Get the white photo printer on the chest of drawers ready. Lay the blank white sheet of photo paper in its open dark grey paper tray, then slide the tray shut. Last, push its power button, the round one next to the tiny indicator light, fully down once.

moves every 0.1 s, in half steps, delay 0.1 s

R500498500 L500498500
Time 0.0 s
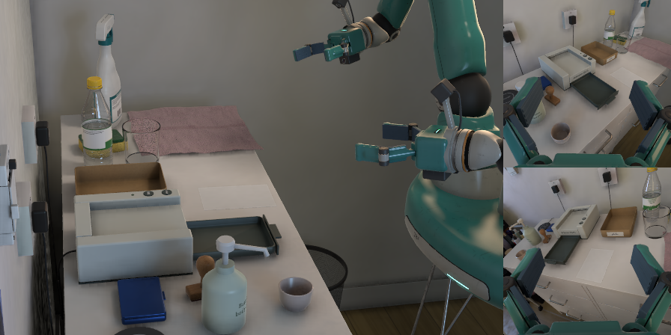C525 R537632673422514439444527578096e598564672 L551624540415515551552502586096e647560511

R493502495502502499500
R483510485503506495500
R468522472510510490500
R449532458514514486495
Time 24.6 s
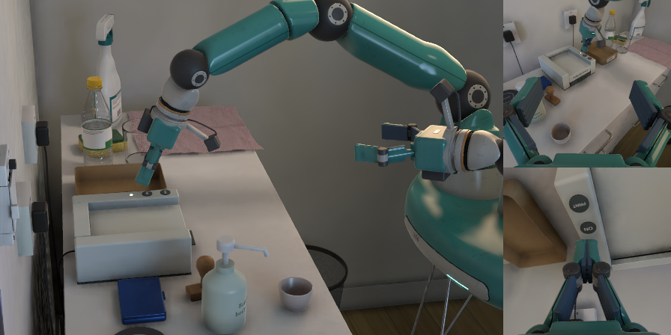C525 R457666595463593500499499400006e541594625 L551624540415515551552502586096e647561511

R537430509500500500540
R535438508500500500540
R528454506500500500540
R518470504500500500540
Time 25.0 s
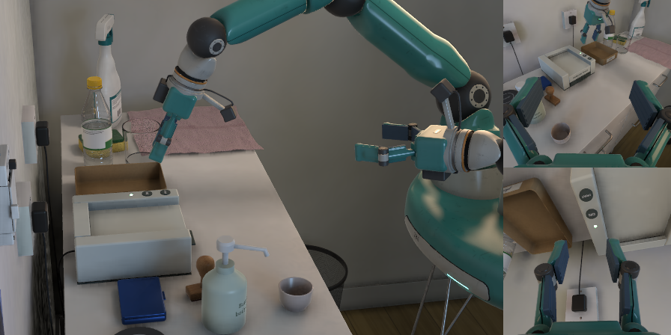C525 R464653597463593500499499400059e548584629 L551624540415515551552502586096e647561511

R510486503502500499537
R503494500
hold
hold
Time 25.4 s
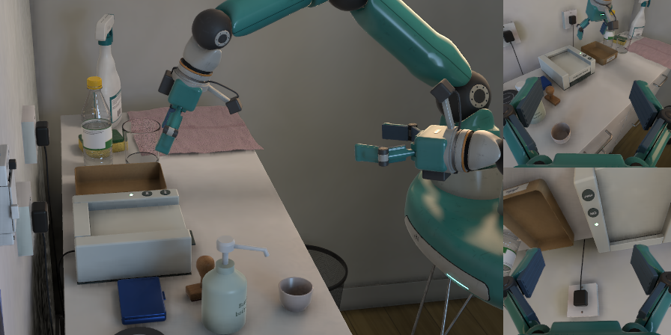C525 R465652597463593501499500400096e549583629 L551624540415515551552502586096e647561511

hold
hold
hold
hold
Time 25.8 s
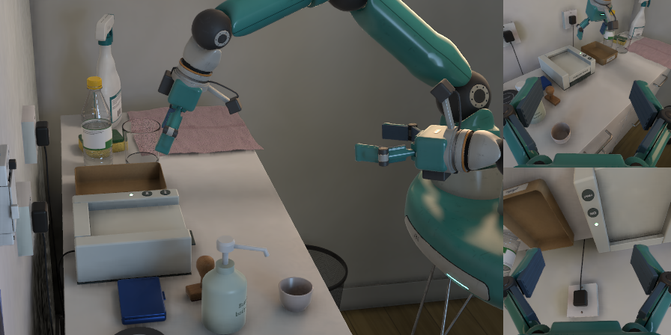C525 R465652597463593501499500400096e549583629 L551624540415515551552502586096e647560511

hold
hold
hold
hold
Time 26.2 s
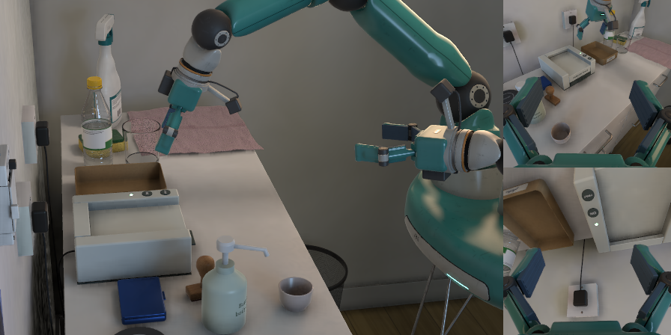C525 R465652597463593501499500400096e549583629 L551624540415515551552502586096e647560511

done
